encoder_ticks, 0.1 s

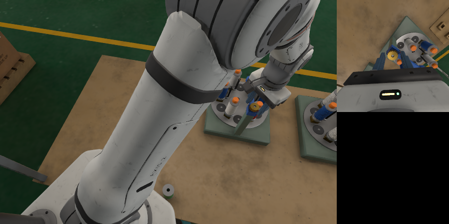R joints 14 31 104 0 45 -170, 569 -126 1046, 0 0 -100, 40 92 0, 43. Torso joints 611. Base. Camera 118 -116 1605, 40 31 -86, 60 -80 -1
2206,2399,3235,2045,2560,112,43,611,0,0,2048

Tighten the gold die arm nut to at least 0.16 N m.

2206,2399,3235,2046,2560,110,43,611,0,0,2048
